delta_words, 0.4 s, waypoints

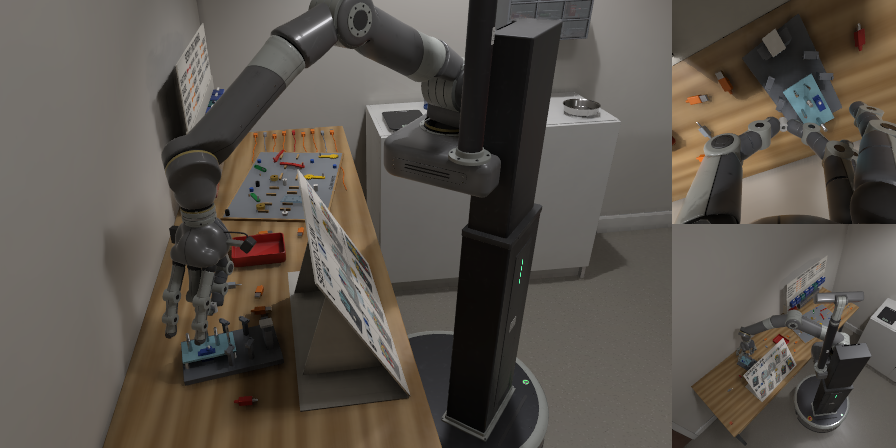R -260 649 853, -1 100 -4, -34 -4 -94, 7, tips 0 -17 176, 30 94 176, 0 13 178, -30 94 176. Base. Camera 1611, -2 50 87, 100 4 0

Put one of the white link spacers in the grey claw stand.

R left 10 down 4 near 36 tipnear 1 ccw 6 tipleft 1 close 7t500509497i500500500m500486494r500500500 B500500500
